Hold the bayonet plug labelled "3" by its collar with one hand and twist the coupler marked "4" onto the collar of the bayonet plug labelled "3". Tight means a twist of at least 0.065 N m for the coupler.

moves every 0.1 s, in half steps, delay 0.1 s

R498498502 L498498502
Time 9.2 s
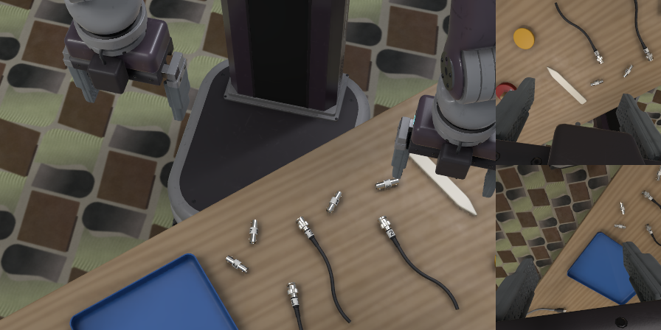C563 R461701368500600500597500474094e451601421 L546724352500600500404500527094e542607387

L480512510500490500500
L447534523500476500500
L427548531500468500500
L421552534500466500500
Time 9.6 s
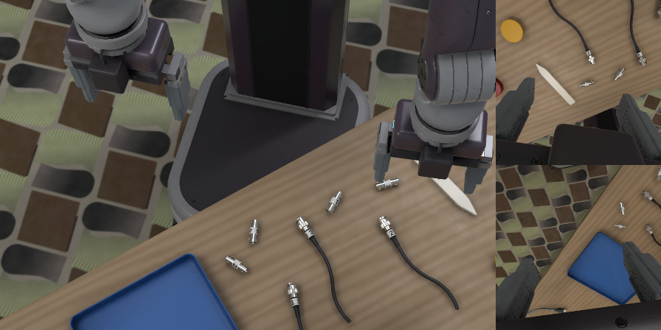C563 R461701368500600500597500474094e451601421 L538731355500600501401500512094e537610384

L421550534498466500500
L423550536498466500500
L431546532498468502500
L442538526500474502500
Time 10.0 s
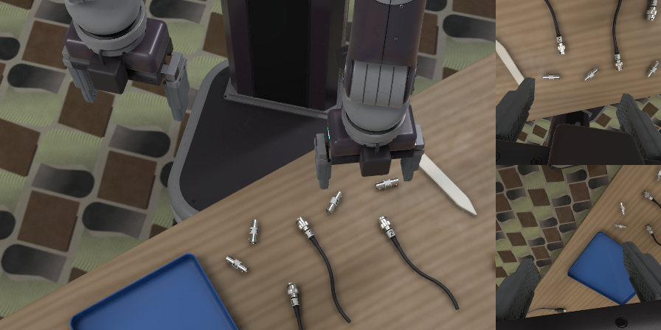C563 R461701368500600500597500474094e451601421 L520743363500600500401500485094e525617380

L461524518500484502500
hold
hold
hold
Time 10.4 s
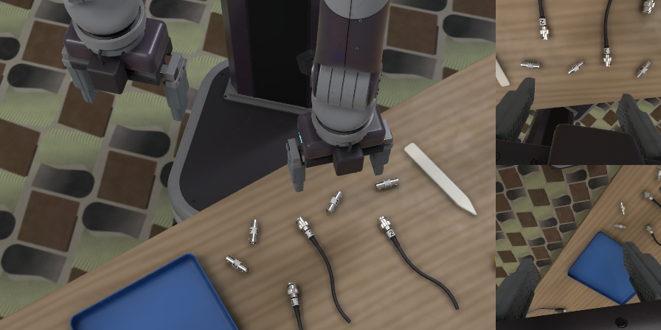C563 R461701368500600500597500474094e451601421 L517745364500600500402500480094e521620380

hold
hold
hold
L498498502
hold
